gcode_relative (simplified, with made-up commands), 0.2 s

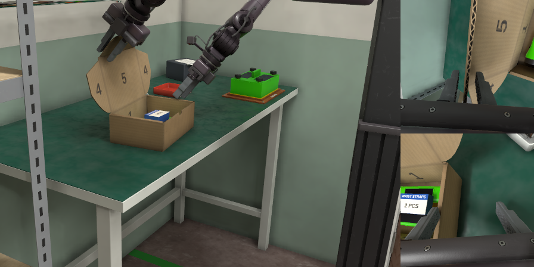R 476 -152 84, 55 29 -78, 17 -96 -24, 91. L 588 92 237, 61 2 -79, -79 -1 -61, 26. Base. Camera -68 1155 458, 32 -89 -33, -93 -36 4

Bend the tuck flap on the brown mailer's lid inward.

T1 G91 G1 X-0.1 Y0.6 Z1.0 A0.0 B0.0 C0.0 S90.8
T2 G91 G1 X-2.7 Y45.3 Z-0.3 A-3.9 B0.5 C3.5 S25.9
